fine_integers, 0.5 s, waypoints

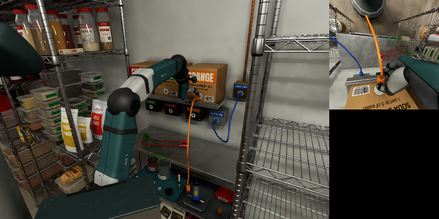R 428 -462 1215, 21 -86 -46, 30 50 -81, 14, tips 15 32 124, 23 62 125, 6 61 124. Base. Camera -400 -65 1513, 90 -24 -37, -28 -96 -4
42848,-46225,121459,2294,24162,-14005,1413,1516,3247,12375,2309,6216,12540,598,6104,12423,0,0,0

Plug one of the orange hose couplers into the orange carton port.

43197,-46705,121360,2303,24135,-14028,33,1704,5262,11667,2054,4490,11858,662,5583,12237,30,0,1
